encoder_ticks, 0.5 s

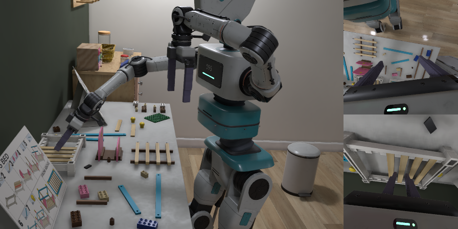R joints 80 27 -105 61 -124 51 -107, 710 -267 74, 55 -17 -82, 32 95 1, 31. L joints 134 40 -98 111 129 -97 71, 341 152 417, 0 0 -100, 0 100 0, 128. Torso joints 389. Base. Camera 840 1293 772, -37 -87 -33, -93 37 6
2956,2356,848,2744,632,2628,827,31,3577,2507,930,3315,3515,940,2857,128,389,0,0,2048

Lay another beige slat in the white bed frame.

3014,2487,839,2941,648,2768,995,42,3577,2507,930,3315,3515,941,2857,128,389,0,0,2048
